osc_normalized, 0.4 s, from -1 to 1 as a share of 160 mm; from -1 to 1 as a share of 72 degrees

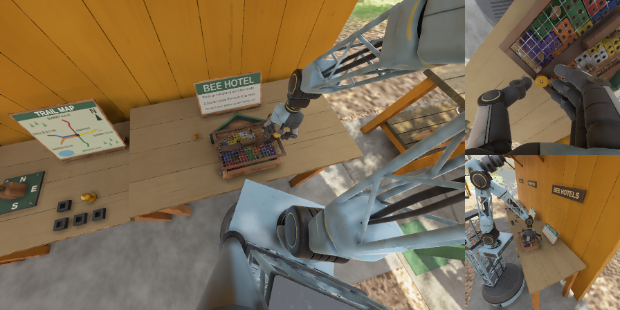R 433 163 150, 1 5 -100, 17 98 5, 40, tips 0 -33 176, 30 30 178, 0 30 178, -30 30 178. Base. Camera -3 224 760, 39 14 -91, 34 -94 0

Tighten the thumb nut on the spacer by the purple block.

[-0.005, -0.001, -0.004, 0.000, -0.001, 0.478, 0.52, 0.000, 0.024, 0.004, 0.000, -0.009, 0.000, 0.000, -0.007, 0.000, 0.000, -0.009, 0.001, 0.000, 0.000, 0.000]
